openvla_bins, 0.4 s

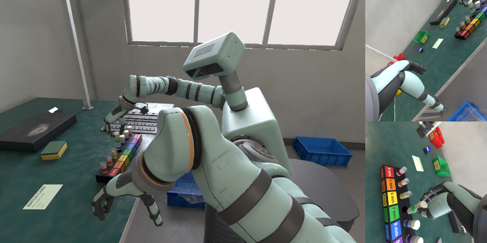R -252 46 755, -7 80 60, -89 22 -39, 14, tips 13 26 104, 20 52 105, 5 52 105. L -90 164 344, -1 90 44, 98 10 -17, 81, tips 13 10 103, 18 -89 104, 3 -90 105. Base. Camera 494, 1 -90 -44

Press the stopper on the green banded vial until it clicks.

126 128 127 133 133 119 0 128 128 128 128 128 128 128 128 128 128 129 128 128 128 128 255 128 128 128 128 128 128 128 128 128 128 128 128
